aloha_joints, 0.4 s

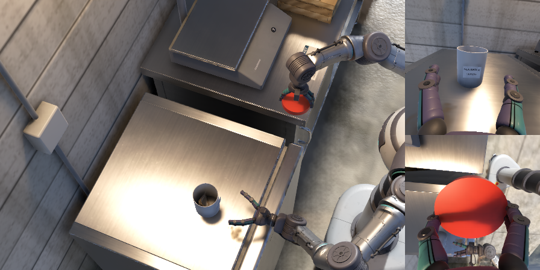R joints 121 -2 75 51 -56 -98 -138, 379 7 215, -1 0 -100, -99 -17 1, 78, tips 0 -47 96, 8 43 97, -8 43 98. L joints 89 74 55 106 -49 48 50, 438 332 78, 100 2 0, 2 -100 0, 83, tips 0 50 96, 8 -49 97, -8 -49 97. Torso joints 292. Camera 183 857 1646, 25 -40 -88, -91 -40 -8
[1.557, 1.299, 0.956, 1.843, -0.857, 0.839, 0.865, 1.00, 0.000, 0.050, 0.096, 0.008, -0.049, 0.097, -0.008, -0.049, 0.097, 2.112, -0.042, 1.313, 0.884, -0.978, -1.716, -2.415, 0.94, 0.000, -0.047, 0.096, 0.008, 0.043, 0.097, -0.008, 0.043, 0.098, 0.292]

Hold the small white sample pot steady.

[1.476, 1.087, 0.967, 1.542, -0.891, 0.826, 1.044, 1.00, 0.000, 0.049, 0.096, 0.008, -0.049, 0.097, -0.008, -0.049, 0.097, 2.112, -0.042, 1.313, 0.885, -0.978, -1.716, -2.415, 0.76, 0.000, -0.007, 0.096, 0.008, 0.006, 0.095, -0.008, 0.001, 0.094, 0.292]
